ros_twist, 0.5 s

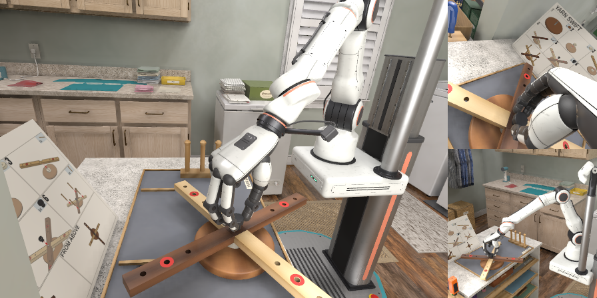R 544 427 97, 0 0 -100, 92 39 0, 22, tips 20 44 176, 34 85 178, 9 90 178, -14 60 79, -31 60 72. Camera 672 878 448, -17 -91 -39, -98 16 6

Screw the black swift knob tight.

twist: {linear: {x: 0.005, y: 0.001, z: 0.002}, angular: {x: 0.01, y: 0.00, z: -1.18}}
gripper: {position: 0.008}
thumb: {thumb_x: 0.002, thumb_y: -0.002, thumb_z: 0.000}
index: {index_x: 0.000, index_y: -0.003, index_z: -0.002}
middle: {middle_x: -0.001, middle_y: -0.003, middle_z: -0.002}
ring: {ring_x: 0.000, ring_y: 0.000, ring_z: 0.000}
little: {little_x: 0.000, little_y: 0.000, little_z: 0.000}
